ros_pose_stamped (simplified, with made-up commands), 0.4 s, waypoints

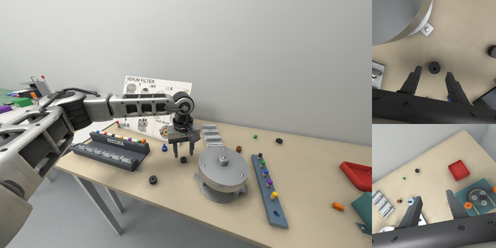R 461 -312 315, 56 -12 -82, -29 -96 -5, 50. L 462 152 50, 0 -1 -100, -51 86 -1, 50. Base. Head 19 32. Camera 125 29 405, 81 27 -52, 32 -95 0
right_pose: {position: {x: 0.4609, y: -0.3116, z: 0.3151}, orientation: {x: 0.942, y: -0.147, z: 0.300, w: 0.018}}
right_gripper: {position: 0.0500}
left_pose: {position: {x: 0.4617, y: 0.1518, z: 0.0502}, orientation: {x: 0.263, y: -0.965, z: 0.004, w: 0.003}}
left_gripper: {position: 0.0498}
base: {forward: 0.0000, left: 0.0000, turn_left: 0.000}
head: {pan: 0.326, tilt: 0.551}

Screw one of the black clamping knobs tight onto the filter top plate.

right_pose: {position: {x: 0.4608, y: -0.3114, z: 0.3151}, orientation: {x: 0.942, y: -0.148, z: 0.301, w: 0.021}}
left_pose: {position: {x: 0.4609, y: 0.1529, z: 0.0370}, orientation: {x: 0.332, y: -0.943, z: 0.000, w: 0.003}}
left_gripper: {position: 0.0415}
base: {forward: -0.0001, left: 0.0001, turn_left: 0.000}
